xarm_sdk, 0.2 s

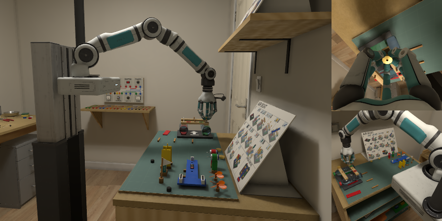R 671 258 995, 0 1 -100, -98 -19 0, 19, tips 0 -17 146, 18 -6 147, 11 15 147, -10 14 146, -15 -5 146. Base. Camera 600 -1149 1245, -12 98 -15, 99 12 1
arm.set_servo_cartesian([671.0, 258.0, 994.9, -180.0, 0.4, -79.1])
arm.set_gripper_position(104)
arm.move_thumb(0.0, -16.9, 146.1)
arm.move_index(17.6, -5.7, 146.5)
arm.move_middle(11.2, 14.8, 146.7)
arm.move_ring(-10.2, 14.1, 145.9)
arm.move_little(-15.4, -4.7, 146.5)
base.move(0.0, 0.0, 0.0)

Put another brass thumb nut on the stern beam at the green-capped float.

arm.set_servo_cartesian([670.5, 257.7, 991.8, -179.9, 0.3, -79.2])
arm.set_gripper_position(25)
arm.move_thumb(0.0, -6.1, 140.7)
arm.move_index(1.6, -1.1, 137.5)
arm.move_middle(0.9, 1.9, 137.8)
arm.move_ring(-1.2, 2.3, 137.9)
arm.move_little(-0.4, 0.0, 137.6)
base.move(-0.1, -0.1, 0.0)
